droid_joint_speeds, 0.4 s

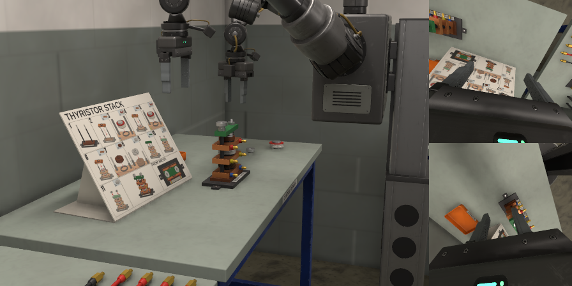R joints 119 19 -107 123 -70 20 124, 424 -125 236, 0 -1 -100, -94 34 0, 48. L joints 143 39 -129 118 -70 34 161, 449 311 328, 0 0 -100, 0 100 0, 110. Torso joints 748. Base. Camera -77 1574 487, 31 -92 -22, -95 -32 0

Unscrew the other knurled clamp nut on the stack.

[-0.07, -0.62, 0.16, -0.46, -0.01, 0.07, 0.53, 0.56, 0.00, 0.01, 0.00, 0.00, 0.00, 0.00, -0.01, 0.00, 0.000, 0.000, 0.000, 0.000]
